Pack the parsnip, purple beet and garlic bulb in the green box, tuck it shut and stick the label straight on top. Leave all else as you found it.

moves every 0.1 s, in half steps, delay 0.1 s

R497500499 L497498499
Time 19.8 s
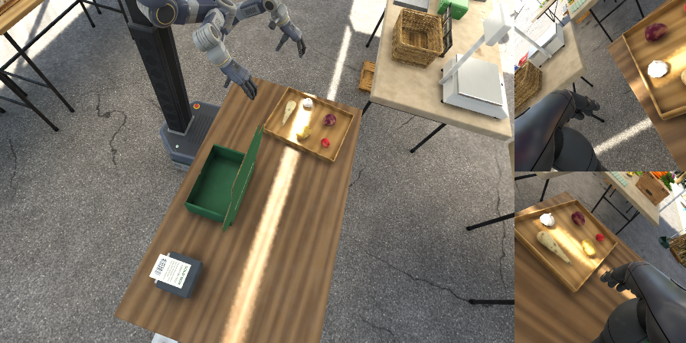C563 R495694439500600500597500474096t515488623i521606624m504606625r487607622l472604602e475666514 L552710518500600500403500526096t515512623i521394624m504394625r487393622l472396602e475705560

B500498496
B501491485
B503483470
B504475456
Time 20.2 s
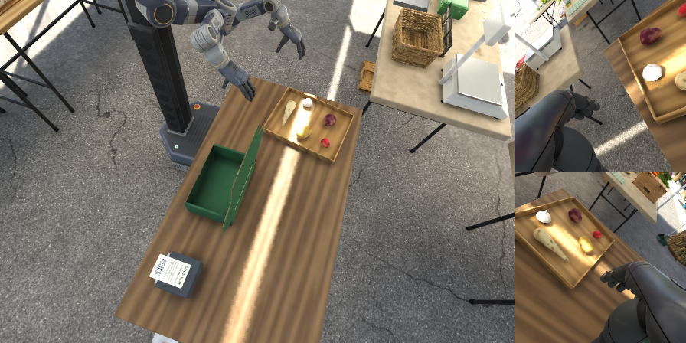C563 R492693436499600500596500471096t515488623i521606624m504606625r487607622l472604602e475666511 L552710512500600499404500529096t515512623i521394624m504394625r487393622l472396602e475705557

B505468445
R497500495 B505463436
L497498499 B505461431
B504460429
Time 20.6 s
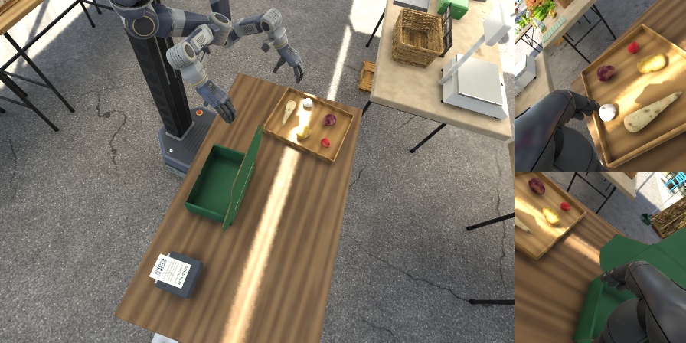C563 R473694408499600500589501455096t515488623i521606624m504606625r487607622l472604602e471666489 L546710473500600500411500545096t515512623i521394624m504394625r487393622l472396602e478705534

B504461431
B504463436
B505468444
B504474454
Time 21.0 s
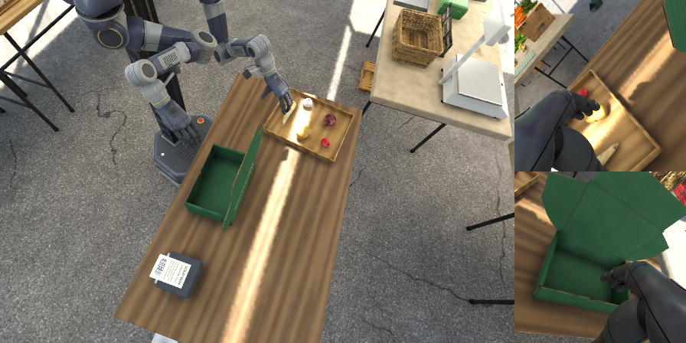C563 R445694383500600500578500437096t515488623i521606624m504606625r487607622l472604602e459666462 L529710432500600500422500563096t515512623i521394624m504394625r487393622l472396602e476705505

B503482467
B501490482
hold
hold
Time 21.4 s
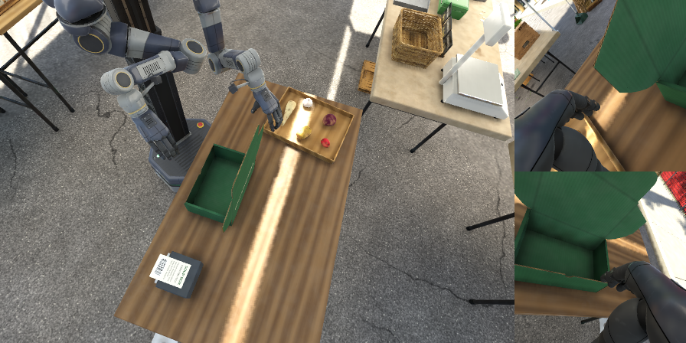C563 R432694374500600501572500431096t515488623i521606624m504606625r487607622l472604602e451666450 L520710416500600501428500569096t515512623i521394624m504394625r487393622l472396602e472705490

hold
hold
hold
hold
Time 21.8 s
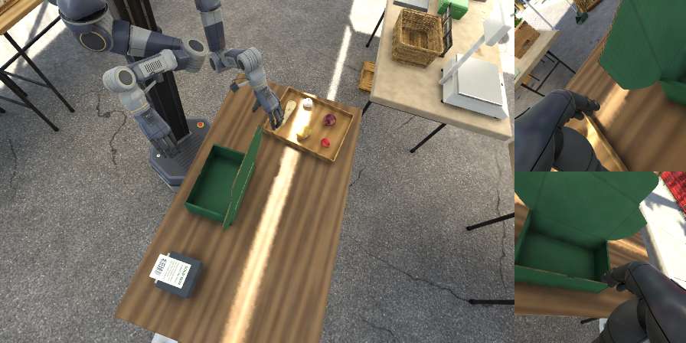C563 R433694375500600500572500431096t515488623i521606624m504606625r487607622l472604602e451666450 L521710417500600500428500569096t515512623i521394624m504394625r487393622l472396602e473705490

hold
hold
hold
hold
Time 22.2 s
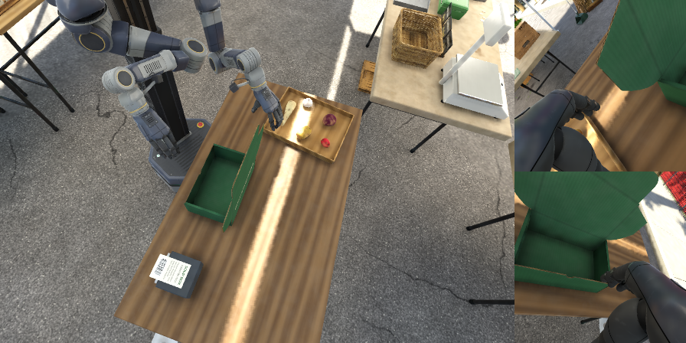C563 R433694375500600500572500431096t515488623i521606624m504606625r487607622l472604602e451666450 L520710417500600500428500569096t515512623i521394624m504394625r487393622l472396602e472705490

hold
R498496497497500499500
R498492489494500499500
R499486479492502498500
R499480472489502497500e499510479
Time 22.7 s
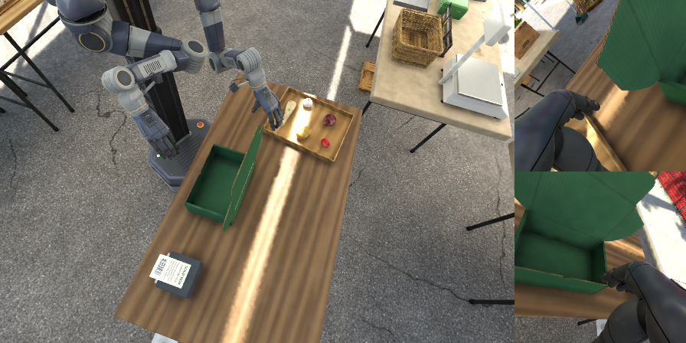C563 R433693373500600498572498431096t515488623i521606624m504606625r487607622l472604602e451666449 L520710417500600500428500569096t515512623i521394624m504394625r487393622l472396602e472705490

R499472463486502497500e499514472
R499466456483504496500e499514468
R497460450479504496500e497516464
R495454447475504497500e495516461
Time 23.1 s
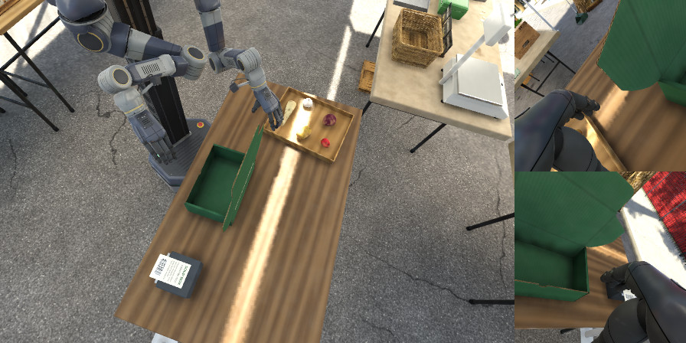C563 R433686364502599486570489430096t515488623i521606624m504606625r487607622l472604602e451668443 L520710417500600500428500569096t515512623i521394624m504394625r487393622l472396602e472705490

R495446442473504498500e493520455
R494440440471502499500e490522450
R492436441469500500500e485524446
R492432441468500501500e482526443
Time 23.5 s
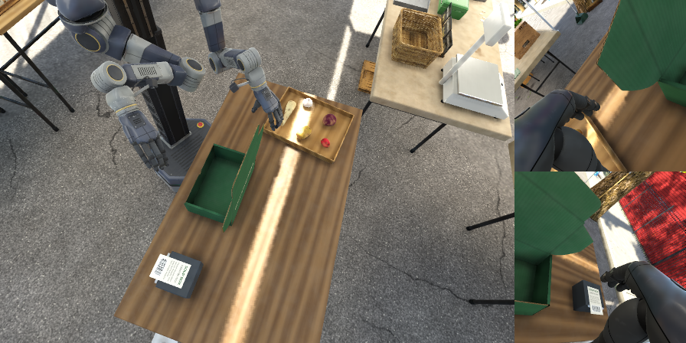C563 R432673350502594466569474432096t515488623i521606624m504606625r487607622l472604602e449672433 L520710417500600500428500569096t515512623i521394624m504394625r487393622l472396602e472705490

R493428443466500502500e476528442
R494426448467500504500e473530441
R497430453466498507500e466528441
R501432460468494508500e462530441
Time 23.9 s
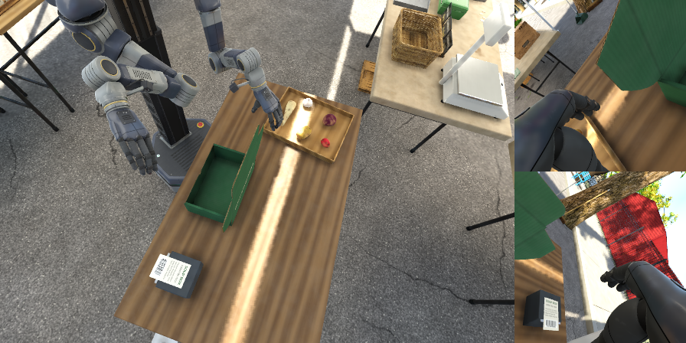C563 R430657336500583444570460441096t515488623i521606624m504606625r487607622l472604602e444678420 L520710417500600500428500569096t515512623i521394624m504394625r487393622l472396602e472705490

R504438465470492512500e454530441
R509448469471492513500e445532445
R514458473474490516500e440532448
R519470477478488518500e436530453
